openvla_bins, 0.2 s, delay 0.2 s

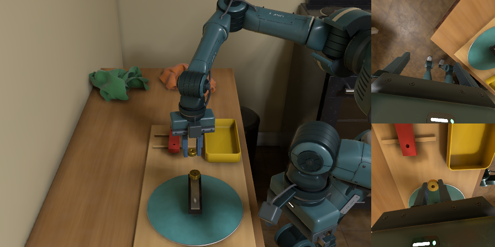R 17 76 1084, 0 82 57, 99 -9 13, 25. L 185 206 684, 1 82 57, -44 -51 74, 110. Base. Camera 752, -1 -82 -57

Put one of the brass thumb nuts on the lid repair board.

128 138 138 128 147 140 45 128 128 128 128 128 128 255 128 128 128
